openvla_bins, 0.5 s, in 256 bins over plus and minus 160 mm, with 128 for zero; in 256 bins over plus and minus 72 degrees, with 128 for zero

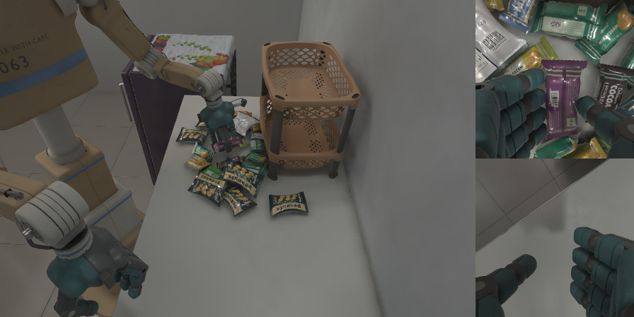R -272 273 659, 1 72 69, 61 -55 57, 48, tips 0 -39 180, 43 35 184, 14 35 184, -14 35 184, -43 35 184. L -50 -75 1269, 18 69 70, 26 66 -71, 42, tips 0 44 180, 43 -24 184, 14 -24 184, -14 -24 184, -43 -24 184. Camera 892, -1 -72 -69

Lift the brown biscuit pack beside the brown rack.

134 120 133 134 134 132 79 128 128 128 128 128 128 128 128 128 128 128 128 128 128 128 139 93 87 124 139 117 45 128 128 128 128 128 128 128 128 128 128 128 128 128 128 128
